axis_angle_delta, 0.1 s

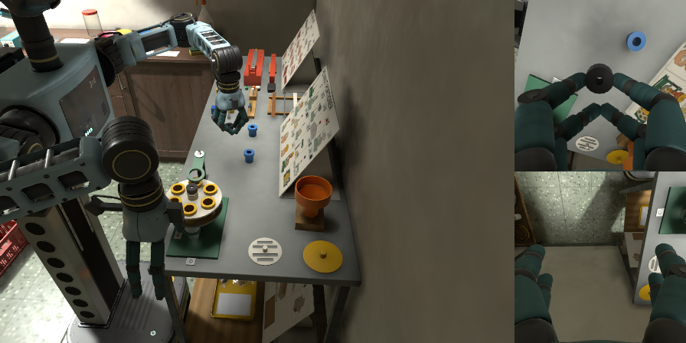R 404 -400 1147, 0 0 -100, 0 100 0, 112, tips 19 -66 131, 19 66 131, -19 66 131, -19 -66 131. L 453 161 1042, 1 1 -100, 88 47 1, 23, tips 19 19 131, 19 -20 131, -19 -6 127, -19 7 127. Base. Camera 588 -749 1631, -5 77 -64, 100 6 0

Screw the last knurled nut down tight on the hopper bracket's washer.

right position: 0.0 0.0 0.0; rotation: 0.97 -0.23 0.02 0.1; thumb: 0.0 0.0 0.0; index: 0.0 0.0 0.0; middle: 0.0 0.0 0.0; ring: 0.0 0.0 0.0
left position: -2.2 -6.6 2.7; rotation: -0.02 0.02 1.00 19.5; gripper: 0.8; thumb: 0.0 -1.0 -0.3; index: 0.0 1.8 -0.7; middle: 0.0 0.5 -0.2; ring: 0.0 -0.4 -0.2
base: 0.0 0.0 0.0
